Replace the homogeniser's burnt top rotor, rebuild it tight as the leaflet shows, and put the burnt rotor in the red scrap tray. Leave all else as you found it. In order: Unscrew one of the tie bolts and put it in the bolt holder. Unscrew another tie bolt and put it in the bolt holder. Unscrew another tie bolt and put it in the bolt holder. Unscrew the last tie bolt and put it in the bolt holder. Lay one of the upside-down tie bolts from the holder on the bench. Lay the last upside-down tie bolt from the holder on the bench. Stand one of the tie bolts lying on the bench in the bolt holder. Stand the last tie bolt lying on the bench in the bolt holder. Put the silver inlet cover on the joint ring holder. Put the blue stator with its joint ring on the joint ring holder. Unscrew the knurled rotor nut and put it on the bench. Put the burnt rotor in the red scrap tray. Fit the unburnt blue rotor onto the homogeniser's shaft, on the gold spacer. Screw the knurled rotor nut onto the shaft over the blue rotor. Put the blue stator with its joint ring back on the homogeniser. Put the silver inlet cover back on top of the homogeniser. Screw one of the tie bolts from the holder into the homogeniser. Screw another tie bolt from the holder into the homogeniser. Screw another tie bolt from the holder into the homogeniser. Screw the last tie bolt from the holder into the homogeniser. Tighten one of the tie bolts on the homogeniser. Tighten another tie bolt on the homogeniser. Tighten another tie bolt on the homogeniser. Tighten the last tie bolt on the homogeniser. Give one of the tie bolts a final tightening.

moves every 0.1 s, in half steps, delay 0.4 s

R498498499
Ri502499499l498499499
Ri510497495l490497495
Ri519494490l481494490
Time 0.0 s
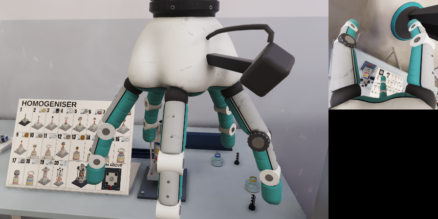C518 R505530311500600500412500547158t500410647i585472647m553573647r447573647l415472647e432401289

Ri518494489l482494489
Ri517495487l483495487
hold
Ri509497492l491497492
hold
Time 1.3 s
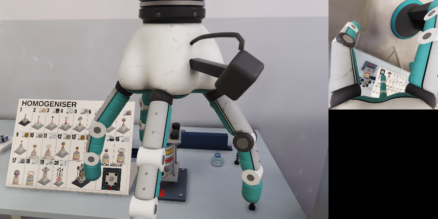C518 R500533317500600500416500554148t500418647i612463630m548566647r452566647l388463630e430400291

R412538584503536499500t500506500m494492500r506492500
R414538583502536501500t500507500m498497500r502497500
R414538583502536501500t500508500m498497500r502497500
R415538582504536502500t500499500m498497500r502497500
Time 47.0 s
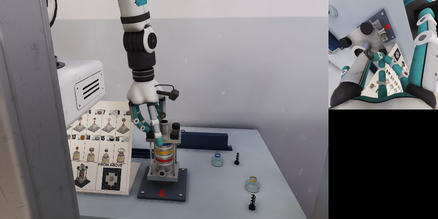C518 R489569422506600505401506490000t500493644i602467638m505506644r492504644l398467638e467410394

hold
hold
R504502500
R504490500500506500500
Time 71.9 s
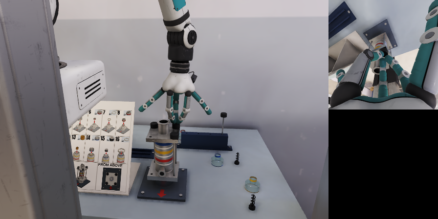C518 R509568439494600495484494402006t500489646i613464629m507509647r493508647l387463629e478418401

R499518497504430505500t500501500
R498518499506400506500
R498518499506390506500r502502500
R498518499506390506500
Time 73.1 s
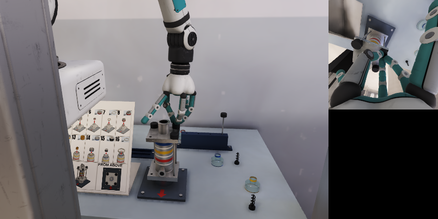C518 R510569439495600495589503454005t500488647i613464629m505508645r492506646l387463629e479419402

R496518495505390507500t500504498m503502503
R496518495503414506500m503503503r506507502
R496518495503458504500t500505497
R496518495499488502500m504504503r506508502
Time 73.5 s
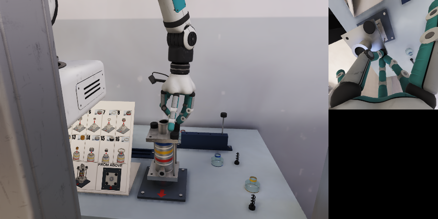C518 R510569439495600496595506531004t500488648i613464629m505506646r492506646l387463629e479419402

Rr505509502
Rt500505497m504505503r505509502
R500500500500500500500r505509502
Rm504505504r505510503
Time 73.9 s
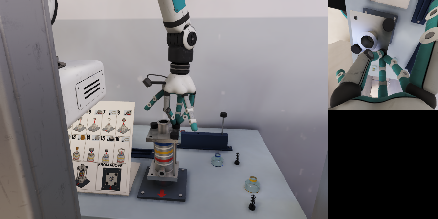C518 R510569439495600496577506564003t500489647i613464629m506506646r493506646l387463629e479419402

Rt500498501r501504501
Rt500497502m498499499r499497499
Rt500497502m497498498
Rm496498498r499496499
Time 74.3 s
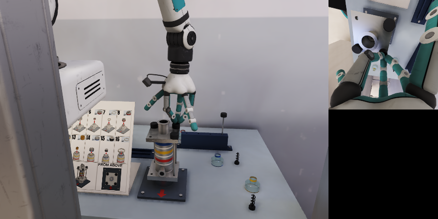C518 R510568439495600496577506564008t500493644i613464629m510511649r496514648l387463629e478419402

R499488497m497498498r499496499
R501478498
R499480497
R499490497
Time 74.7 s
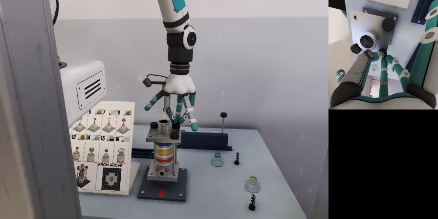C518 R510569439495600496577507564007t500490646i613464629m509510648r494511648l387463629e479419402

hold
hold
hold
hold
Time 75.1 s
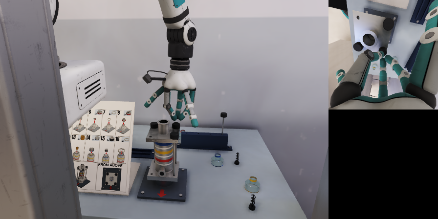C518 R510565439495600496577506564005t500490647i613464629m507508647r493509647l387463629e477417400

hold
R501500498
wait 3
R497506494501486503500
R496516491501472503500
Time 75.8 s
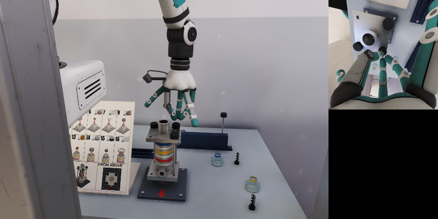C518 R510566440495600496577507564005t500490647i613464629m507508647r493509647l387463629e477417400

R497524494501478503500
R497526496501484503500
R497522496503456504500
R495520493504418505500m499503501r501504501
R495520493504396505500m498504502r501504502
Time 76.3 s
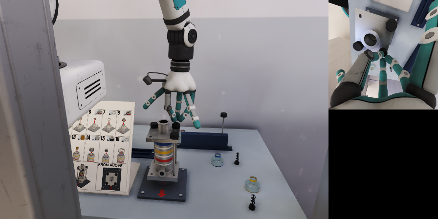C518 R510568439494600495568507573005t500490647i613464629m507508647r493509647l387463629e479419401

R497520494503392506500m498504502r501504502
R497520494503392506500t500498501m498504502r502504502
R499520493505392507500r502505502
R499520493506390506500m498505502r502505503
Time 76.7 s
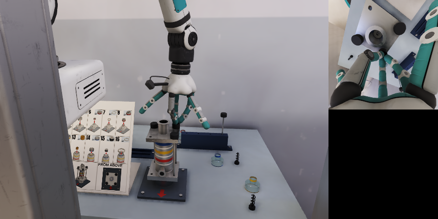C518 R510569439494600496542506591003t500490646i613464629m507506645r493506645l387463629e479419402

R499520493506392506500r502506503
R498520495504392505500t500497502
R498520495503392506500t500496502m499504502r502507503
R498520495503392506500
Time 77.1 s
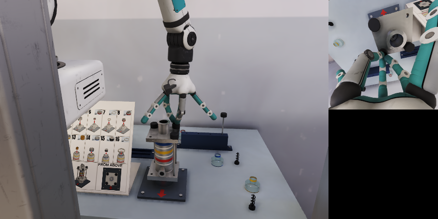C518 R510569439494600496464502593003t500491646i613464629m507507646r493506645l387463629e479419402

R498520495504392505500t500495503r503508503
R498520495504390505500t500494503
R500520496504390505500m500503502r503509503
R500520496504408505500t500493504
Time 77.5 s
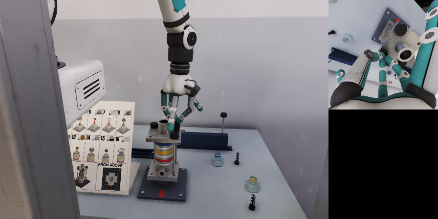C518 R510569439494600496405496531002t500492645i613464629m505509646r493506646l387463629e479419402

R500520496503450504500
Rt500492504m502503502r503509503
Rm502502502r503510503
Rt500491504m503502502
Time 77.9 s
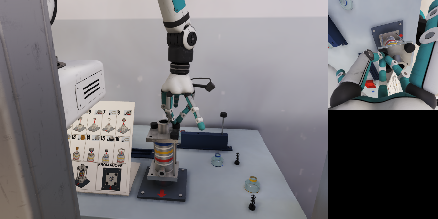C518 R510569439494600496408493462003t500492645i613464629m505509646r493507646l387463629e479419402

R500516496t500490505
R500502496m503502502r503510503
R501494494498516499500t500489505m503502502
R502494496496556498500m501500501r500500499
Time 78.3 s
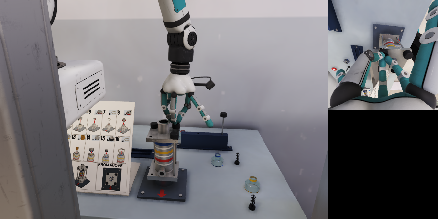C518 R510568439494600496419493442003t500492645i613464629m505509646r493507646l387463629e479419402

R499496497493592496500t500501500m499498499r499495498
R499498497494606494500t500507497m498498498r499494498
R499498497494606494500r499496499
R499498497494608494500t500504498r500497499
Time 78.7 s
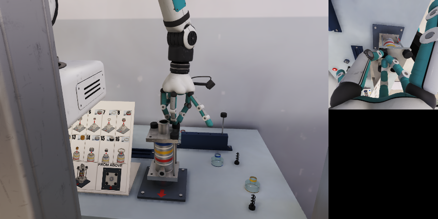C518 R510568439494600495416492446014t500485649i613464629m508511648r495516649l387463629e478419401

R499498497494608494500m499500500r501498499
R499498497494606494500m499500500
R499498497493606496500
R499500497493608496500
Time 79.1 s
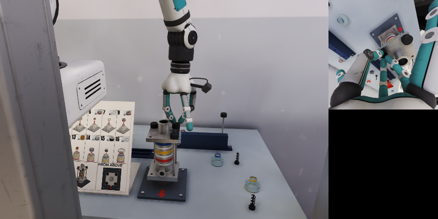C518 R510568439494600495401494515008t500488648i613464629m507509647r493510647l387463629e478419401

R499500497494608494500
R499500497494608494500
R498498499494608494500
R501498498493606496500
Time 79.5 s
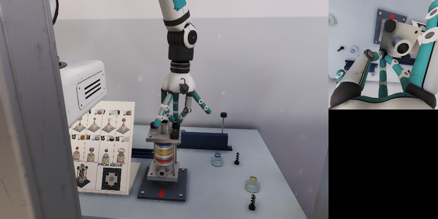C518 R510567439494600495450501587006t500489647i613464629m507508647r493509647l387463629e478419401

R501498498493606496500
R499500497494608494500
R499500497494608494500
R499498497494606494500
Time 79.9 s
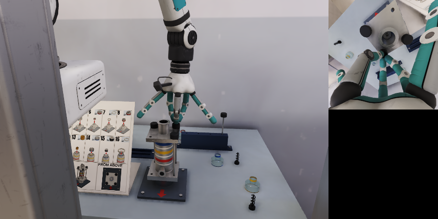C518 R510568439494600495518506598006t500489647i613464629m507508647r493509647l387463629e478418401

R499498497494606494500
R499498497494608494500
R499500497494608494500
R499498497494608494500
